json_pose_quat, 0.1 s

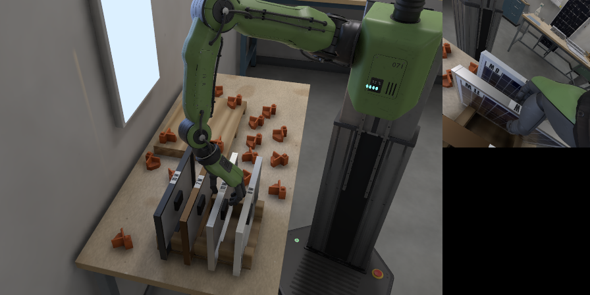R 412 -300 178, 4 -16 -99, -25 95 -17, 36, tips 15 21 124, 21 72 125, 4 73 125, -12 73 122. Base. Camera 1079 63 972, -67 -38 -64, -48 87 0
{"arm": {"position": [0.412, -0.300, 0.178], "rotation": [0.008, -0.129, 0.988, -0.083], "gripper": 0.036, "thumb": [0.015, 0.021, 0.124], "index": [0.021, 0.072, 0.125], "middle": [0.004, 0.073, 0.125], "ring": [-0.012, 0.073, 0.122]}, "base": [0.000, 0.000, 0.000]}

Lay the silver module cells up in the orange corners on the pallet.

{"arm": {"gripper": 0.031, "thumb": [0.015, 0.025, 0.124], "index": [0.021, 0.068, 0.125], "middle": [0.004, 0.069, 0.125], "ring": [-0.012, 0.068, 0.122]}}
